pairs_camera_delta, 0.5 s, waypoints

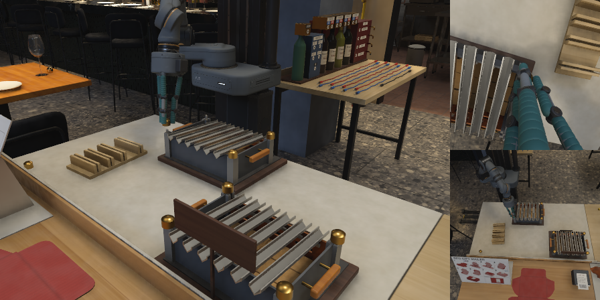R -182 -95 1172, -6 98 17, -94 0 -34, 25. Base. Camera 544, 0 -91 -41

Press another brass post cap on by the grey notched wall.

position x=+1 y=+6 z=+3 rotation rx=+0.3 ry=+0.5 rz=-1.1 grip=-9 | base forward=+0 left=+0 turn_left=+0.0
